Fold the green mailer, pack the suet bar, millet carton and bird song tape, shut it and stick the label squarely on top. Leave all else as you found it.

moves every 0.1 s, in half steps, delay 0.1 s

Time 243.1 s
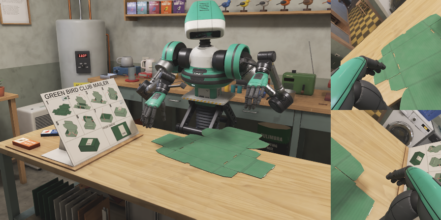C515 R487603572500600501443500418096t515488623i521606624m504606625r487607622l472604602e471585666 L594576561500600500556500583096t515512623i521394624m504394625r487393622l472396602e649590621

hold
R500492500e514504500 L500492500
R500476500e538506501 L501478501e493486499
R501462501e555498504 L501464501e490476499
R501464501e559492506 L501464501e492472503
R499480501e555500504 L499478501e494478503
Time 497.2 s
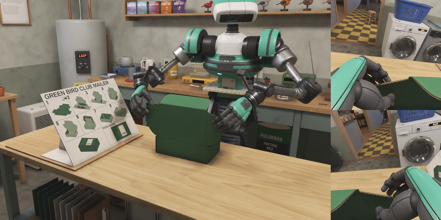C515 R480581544555565448434495425030t515523625i521568626m504568625r488569622l472573609e482567670 L547580508427566518528506596019t515468623i521435625m504434625r487432621l473430609e657565572

Rt501508498i500495499m500497499 L500500500i500497501
Rt500501500i500500499m500499500
Ri500501500
hold
hold
L503500500
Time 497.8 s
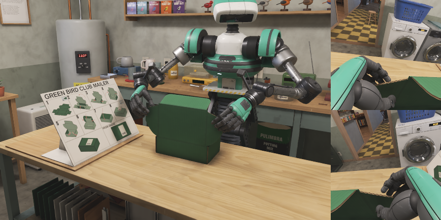C515 R480581544555565448434495425026t515526624i521567625m504567625r488568622l472570609e482567670 L547580508427566518528505596027t515474624i521432626m504432625r487432621l473430609e657565572

hold
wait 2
Rt500505500i500496500m500495500r500494500l500495500 Lt500496500i500506500m500505500r500505500l500505500
hold
Rt500505500i500496500m500495500r500494499l500495500 Lt500496500i500506500m500505500r500505500l500505500
Rt500504500i500496500m500495500r500494499l500495500 Lt500497500i500506500m500505500r500505500l500506500
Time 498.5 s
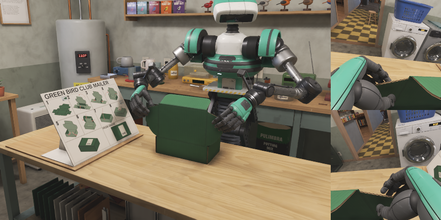C515 R480581544555565448434495425018t515530624i521564625m504563625r488563622l472566609e482567670 L547580507427566518528505596019t515470624i521438626m504437625r487436621l473435609e657565572

Rt500504500i500496500m500495500r500494500l500495500 Lt500497500i500506500m500505500r500505500l500506500
Rt500504500i500496500m500495500l500495500 Lt500497501i500506500m500505500r500505500l500506500
Rt500505500i500496500m500495500r500495500l500495500 Lt500497501i500507500m500505500r500505500l500506500
Rt500505500i500496500m500495500r500494500l500495500 Lt500496500i500506499m500505500r500499500l500506500
Rt500503500i500496500m500494500r500499500l500495500 Lt500494500m500505500
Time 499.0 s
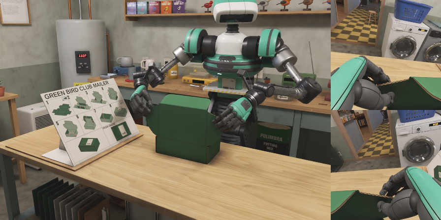C515 R480581544555565448434495425006t515536625i521558625m504555626r487556622l472558609e482567670 L547581507427566518528505596006t515466625i521446626m504444625r487443622l472444610e657565572

Rt500500499i500496500l501496500 Lt500494499m500505499
Rt500500499i500495500m500499499 Lt500498499m500501499r500501500l500503500
Rt500503499i500498500m500498499r500498499l500497500 Lt500493498i500505499m500501499l500504500
Rt500510498i500499499m500497499l500496500 Lt501488495i499507497m500503498
Rt501515496i499497498m500496498 Lt501485495i499509497m500504498r501502499
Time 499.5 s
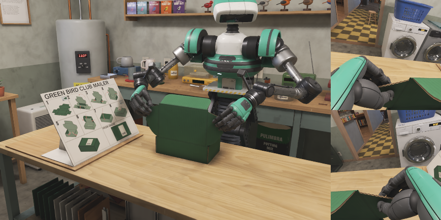C515 R480581544555565448434495425002t515535625i521552625m504552626r487555622l472552609e482567670 L547581507427566518528505596000t515463625i521449626m504447625r487442622l472450610e657565572

Rt501517494i499496497m500494497r500497499 Lt501487495
Rt501515495r501497499 Lt501487495i499510496m500505498
Ri500496498
Rm501493497r501497499
hold
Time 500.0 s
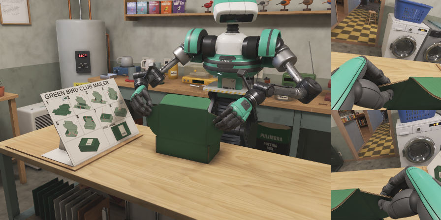C515 R480581544555565448434495425000t515538624i521552624m504552626r488555622l472550609e482567670 L547581507427566518528505596000t515462624i521449625m503448625r488443621l473451609e657565572

hold
R503500506501516499500 L503500508503484500500
R508500511503534497500 L504500516504466499500
R513500516500542497500 L504498521501458501500
R516502516497544497500 L504498524500456503500
R518502516496544499500 L501500524499456504500
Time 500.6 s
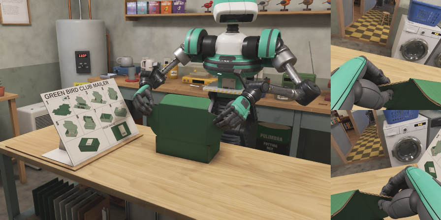C515 R481581546542565437419496441000t515538624i521551624m505553626r488556622l472550609e487573674 L548581510425566502506504600000t514462624i521450625m503447626r488443621l473451609e657571578

R520502514496544499500 L500500525497456506500
R521502513497544497500 L497500525499456504500
R524502510497544497500 L493498527501456504500t504487496i500508497m501506497
R525502506499544496500 L487498527501456504500e441532525
R531502503499544496500 L483500528501456504500e435526523
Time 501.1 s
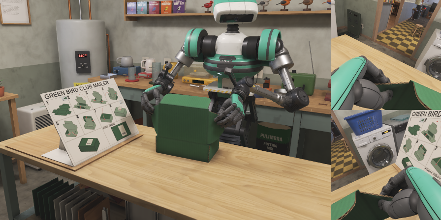C515 R485581549515563424403495477000t515539624i521552624m505553626r488555622l473550609e501584671 L549581515428563472467505594000t514462624i521449625m504446626r488441621l473451609e646582587

R538502499499544496500 L477500531501456504500e425522521
R544502496497542497500e557516449 L475500534501456504500
R541506499493538499500e548512463 L476502535496462507500t503488496i498510496m501507497r500502499
R538510504484530504500e531508486 L482506535489470511500
R534518514476518510500e516512521 L493516535477482517500
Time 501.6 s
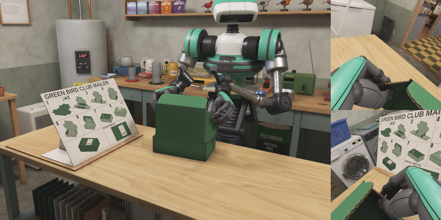C515 R492582550487559420401497514000t516539624i521555625m505552626r488552621l473550609e513588662 L545582521440559446435504576000t515461624i521448626m504446626r488442621l472452609e631587593

R531526523467506516500t499512496i500493498e507516550 L503524537467494521500
R527534527465500518500e503516562 L508532537465500521500
R525538525463496520500 L510536533465502521500
R523540523469496517500t498510496m500492496 L510542530469502520500
R521542518476496513500 L510544527475502514500
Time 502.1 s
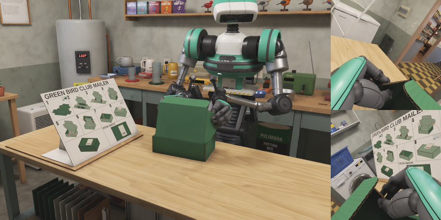C515 R497587556474530408404487523000t518540624i521557626m505553627r488552621l473550609e514591675 L547586529436530429429513570000t515460624i521448626m505446626r488443621l473452609e641590601

R518542516486496508500t496510496i499489496 L508548523484502507500t502490496i499512495m500508496
R517546517494496506500i498487495 L508550523494504503500t499491497r500501500
R510534513 L503536517
hold
Rt494509496 Lt497492497
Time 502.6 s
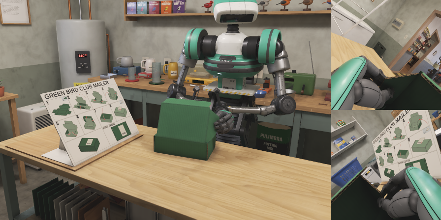C515 R500593560474518405404484524000t519541624i520556626m504552626r488552621l473550609e515592680 L550593533434518427429517569000t519459624i521447626m505445626r488443621l472451609e645591603

hold
Rt493509497 Lt497494498i500510496m500507497
Lt499498499i500503499m500502499
Lt501501500i499500500m500499500r500499500
L494510506t501502500i499499500m500499500r500498500l500498500
Lt501503500i499500499m500500499r500498500l500497500
